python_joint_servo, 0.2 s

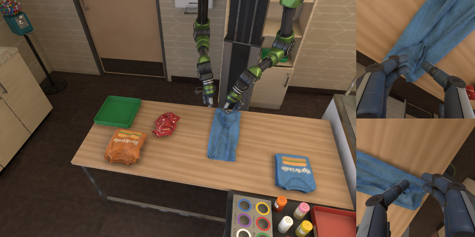R joints -25 -20 109 14 -52 157, 358 -67 147, 0 -1 -100, -73 -68 1, 23, tips 0 -21 146, 12 20 147, -12 20 147. L joints -21 -21 109 18 -52 152, 361 88 147, 0 -1 -100, 74 -67 1, 24, tips 0 21 145, 12 -20 147, -12 -20 147. Torso joints 837. Base. Camera 1397 299 1190, -59 -34 -73, -44 90 -6
right.servo_j([-0.436, -0.345, 1.900, 0.251, -0.901, 2.740])
right.gripper.move(0.023)
right.move_thumb(0.000, -0.021, 0.146)
right.move_index(0.012, 0.020, 0.147)
right.move_middle(-0.012, 0.020, 0.147)
left.servo_j([-0.359, -0.362, 1.910, 0.310, -0.905, 2.654])
left.gripper.move(0.024)
left.move_thumb(0.000, 0.021, 0.145)
left.move_index(0.012, -0.020, 0.147)
left.move_middle(-0.012, -0.020, 0.147)
torso.move(0.837)
base.move(0.000, 0.000, 0.000)

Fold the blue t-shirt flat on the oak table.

right.servo_j([-0.433, -0.342, 1.897, 0.254, -0.902, 2.736])
right.move_thumb(0.000, -0.021, 0.145)
right.move_index(0.012, 0.019, 0.147)
right.move_middle(-0.012, 0.019, 0.147)
left.servo_j([-0.358, -0.358, 1.907, 0.310, -0.906, 2.654])
left.move_index(0.012, -0.019, 0.147)
left.move_middle(-0.012, -0.019, 0.147)
base.move(-0.029, -0.017, 0.107)
